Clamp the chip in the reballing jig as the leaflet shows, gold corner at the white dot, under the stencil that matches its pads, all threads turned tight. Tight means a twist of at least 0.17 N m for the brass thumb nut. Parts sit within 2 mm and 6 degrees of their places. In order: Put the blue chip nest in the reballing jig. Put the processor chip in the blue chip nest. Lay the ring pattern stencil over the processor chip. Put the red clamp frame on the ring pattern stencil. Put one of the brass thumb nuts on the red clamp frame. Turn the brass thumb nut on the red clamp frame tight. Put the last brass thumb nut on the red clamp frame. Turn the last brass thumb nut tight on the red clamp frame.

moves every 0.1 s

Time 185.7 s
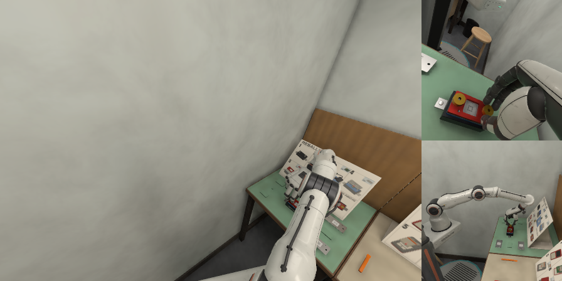C533 R624690384496600498408495461020t521546676i534587678m508587679r486561579l469559572e589600328

R500498500501478500500i500502500
R499499500500466500500t500499500
R498500500500459499500i500499500m500500499
R498500500499455499500i500499500
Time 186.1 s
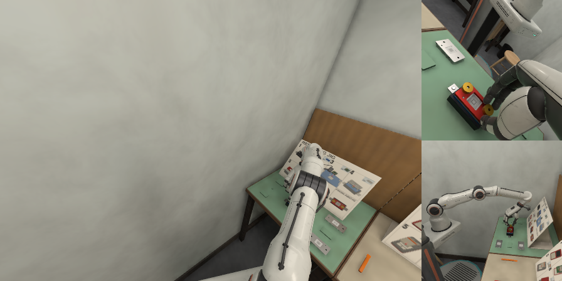C533 R624690384497600498441497419022t521545676i534588678m508588678r486561579l469559572e584603333

R498499500499451499500m500499499
R498499499499448499500r501500500l499500500
R497498499499447499500
R497498499499448499500
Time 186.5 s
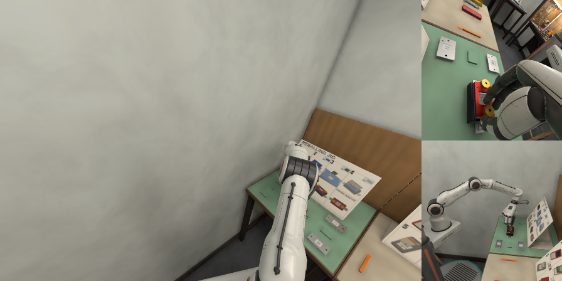C533 R624690384499600497515497401022t521545676i534588678m508588678r487561579l468559572e572588335

R498497498499449498500r499500500l501500500
R498497498500448498500m500499500
R497497498500448499500
R497498498500449499500
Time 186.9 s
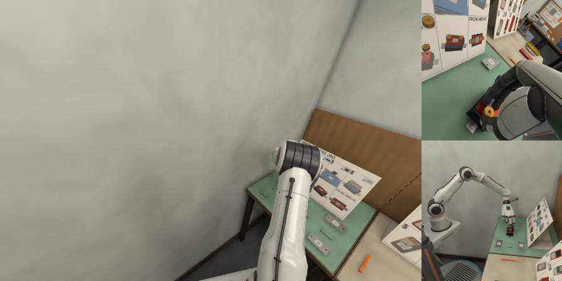C533 R624690384502600497575497434022t522545676i534588678m508587678r486561579l468559572e560566327

R498498498500450499500
R498499497501451499500t500501499m500501500
R498499497501451500500t500502499
R498499497501452500500
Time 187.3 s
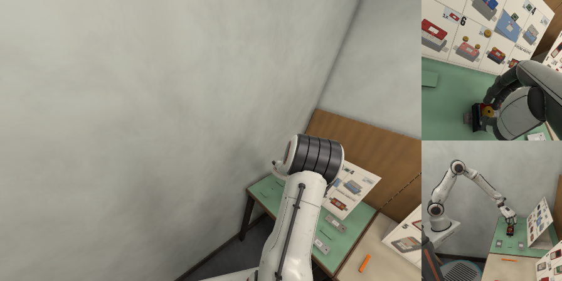C533 R624690384504600499599496514022t522544676i534588678m508588678r486561579l468559572e557552314

R498499497501460500500t499498500i500496500m501496500r500496515l502496513
R497499496501476501500t499498501
R498499498501489501500i500496500m501495500
R499499499t500501500i499500500m500499499r500500503
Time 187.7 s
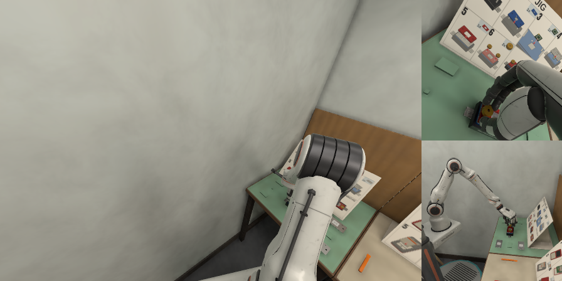C533 R623690384503600501589497545022t521542677i534585678m509585679r486557594l470555585e558548306

R499499499501500500500t500506499i499498499m500497498r500500498l500501499
Rt501511497i499496498m499495497r500500496l501500496
Rt501513497i499493498m499493497r500500496l501501496
Rr500500496l501501496
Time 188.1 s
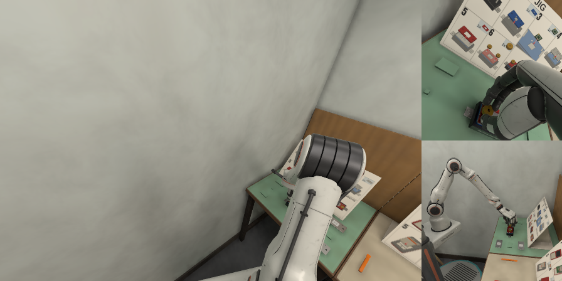C533 R623690384503600501589496545016t522548675i533585678m508585677r486557590l470556581e558548306

R500499500501507500500t501510497i499493498m500493497r500500496l501501496
R500499500500521500500t501510497m500492497r500500496
R500498501500534499500t501511497i499493498r500501496l500501497
R500498501500542499500m500493498r500501496l500501497
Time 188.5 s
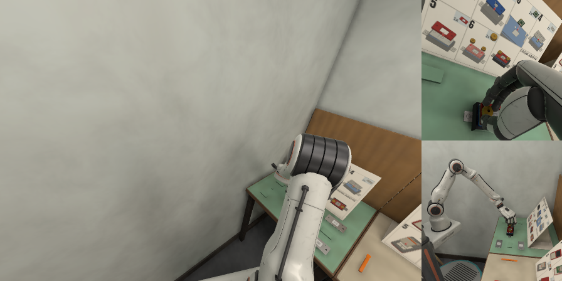C533 R623690384504600501599496517016t521547676i533583677m509583677r486557586l470557577e557550311

R500499501499547500500t501512497m500494498r500501496l500501497
R500499501499549500500r499501496l500501497
R500499502499549500500
R501499502499550500500
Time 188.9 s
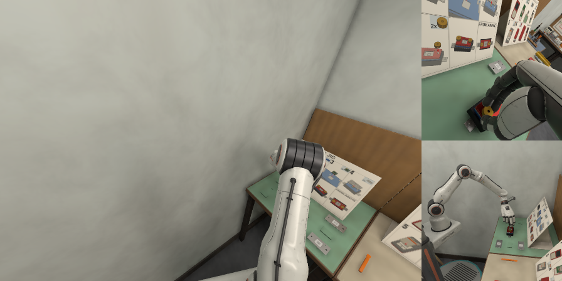C533 R623690384504600499584496446016t520546676i533583677m509583678r486558581l469559573e558562324

R501499501499551501500t503513496r500502499l500501499
R501499501499551501500
R502499501500551500500
R502499500500551500500t503512497m500492497r499502499
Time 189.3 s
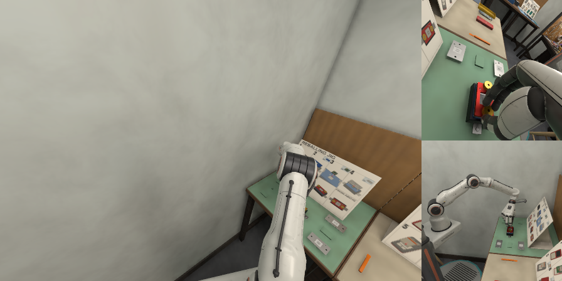C533 R623690384502600496522496403015t520548675i534584678m509585678r486560580l469560573e568583334

R502499500501552501500
R502500500501552501500
R502499499501553501500
R502499499501549500500
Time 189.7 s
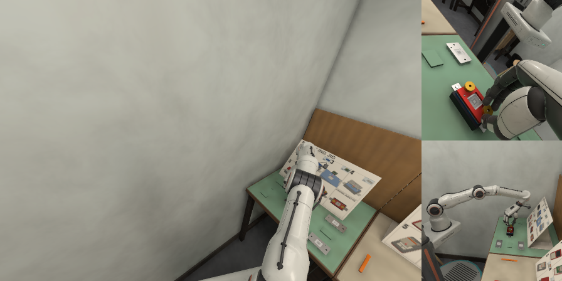C533 R624690384498600496437496422015t521548676i534584678m509585678r485561580l469560572e581603334

R502499498501543500500
R501499498502537501500t502507498i499495498m499494497
R501499498502527501500t500502499i500499499m500498499
R501498499502515500500t499500500i500501500m500501500
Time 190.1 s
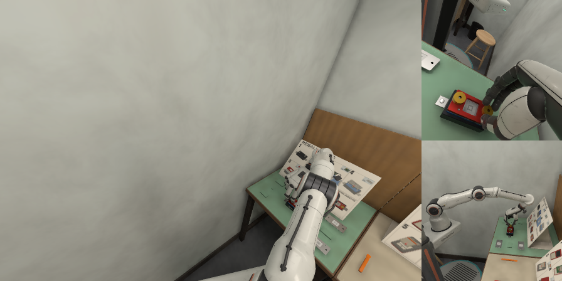C533 R624690384496600497408496460017t521547676i534585678m509585678r485561580l469560572e589602329

R501498499502506500500t500499500i500502500m501502500
R500498499501499500500t500498500i500502500m500502500
R500499499501485500500t500498500i500502500m500502500
R500499500501471500500t500498500i500502500m500502500
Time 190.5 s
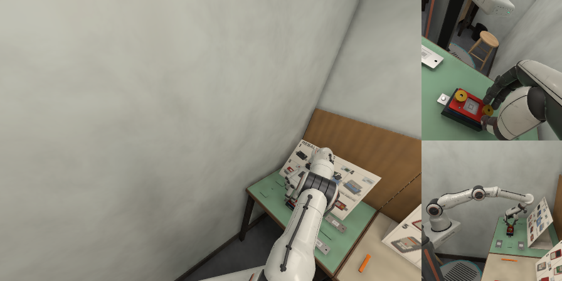C533 R624690384496600499414496448022t521545676i534588678m509588679r485561580l469560572e588601329

R499499500500463500500t501500500
R498500500499458500500t500501500
R497500500499453499500t500501500
R497499499499448499500r501500500l499500500
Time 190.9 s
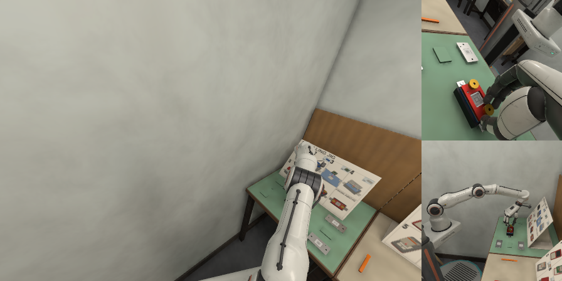C533 R624690384497600498456497410023t521545676i534589678m509590679r485561580l469560572e580600335

R497498499499447499500
R498498499499448498500
R498497498499448498500r500500501l500500501
R497497498499449499500r499500501l501500501
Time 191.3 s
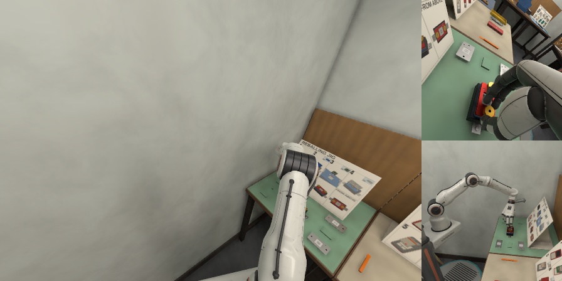C533 R624690384501600497543497410023t521545676i534589678m509590679r486561580l467560573e567579333

R497497499500449499500t500499500i500501500m500501500r499499502l501500502
R498498498500448499500l501499501
R498498497500449499500l501499501
R498498498501450499500m500501500
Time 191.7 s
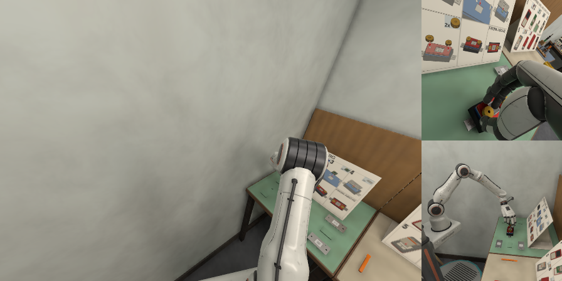C533 R624690384503600498594496467025t521544676i534590678m509590679r485560582l468559574e558560322

R498498498501451499500t500501500
R498498497501451499500
R498499497501454500500t499498500i499498500m499495499r500497512l502497510
R497500496501467501500i499496500m499493499
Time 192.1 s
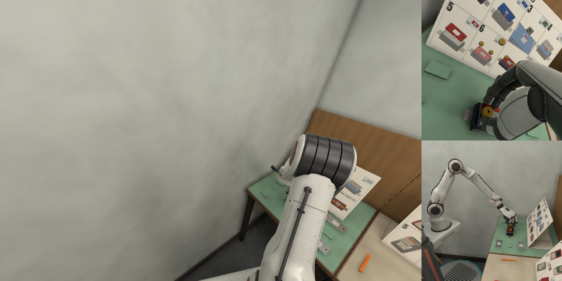C533 R623690384504600500593496536025t521543676i534589678m509589678r486557588l470556580e558550309

R497500497501483501500i500496500l501498508
Ri500496500m500495500
R499498499501499500500t500502500i500500499m500499499
R499499499t501506499i499498499m500497498r500501498l501500498
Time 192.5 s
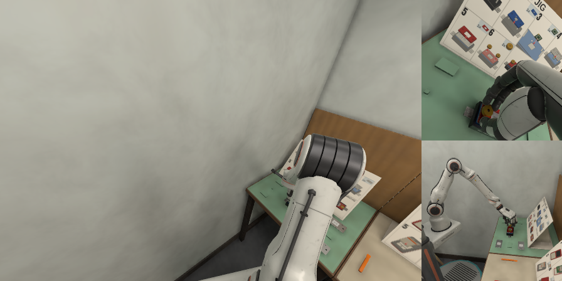C533 R623690384504600501589496545022t521543676i534586678m509586678r486557594l470555584e558548306

Rt501512497i499496498m500495497r500500496l501501496
Rt501513497i499494499m500493497r500500496
R499499499500502500500r500500496l501501496
R500498500500513500500i499494499r500500496l501501497
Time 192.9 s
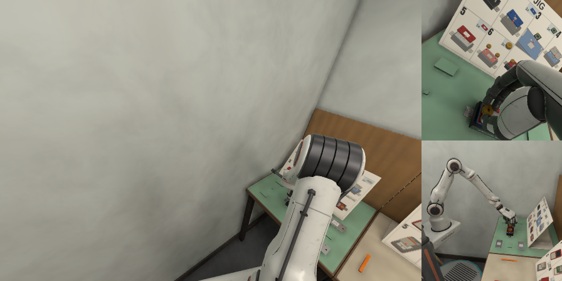C533 R623690384503600501590496544016t522548675i534585678m509585677r486557589l470556580e558548306

R500498501500527500500m500493497r500501496l501501497
R500498501500539499500t501508498m500494498r500501496l500501497
R500499501500546499500t502510497m500494498r500501496l500501497
R500499501499549500500t502511497r500501496l500501497
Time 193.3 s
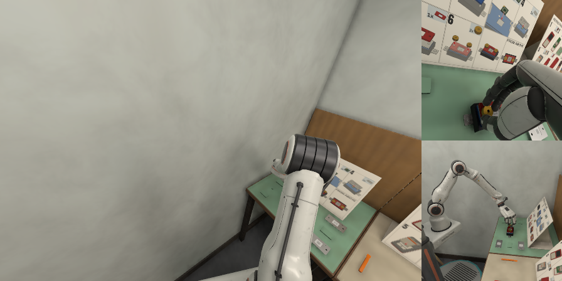C533 R623690384504600501598496481016t521546676i533584678m509583677r486558584l470558576e557554315

R501499502499549500500t502513497i499494499m500493498r500501496l500501497
R501499502499549500500l500501497
R501499501499550500500i499495498r500502498
R501500501499551501500
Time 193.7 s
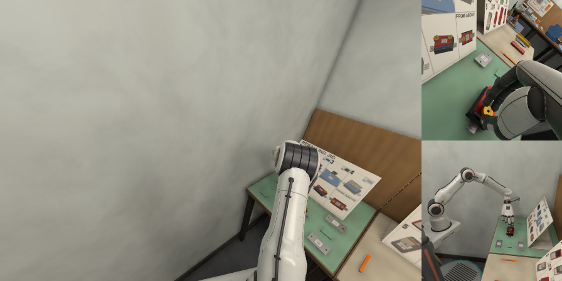C533 R623690384503600497557496418015t521547676i533584678m509584678r486560580l469559572e561569329

R502500501499551501500
R502500500500551501500t503512496r499501499
R502500500501551500500
R503499500501552500500
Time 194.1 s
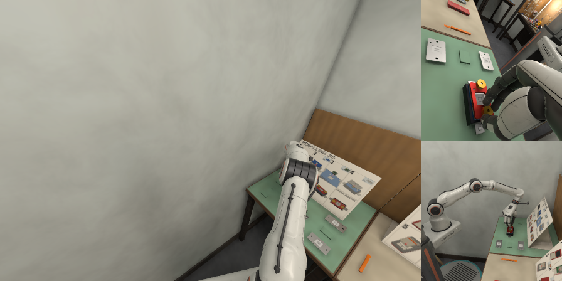C533 R623690384500600496493496400015t521548676i534584678m509584678r486561579l469559572e573591336

R503499499501553501500
R503500499501552501500
R502499498501546500500
R502499498501542500500t502510497i499493498m499492496
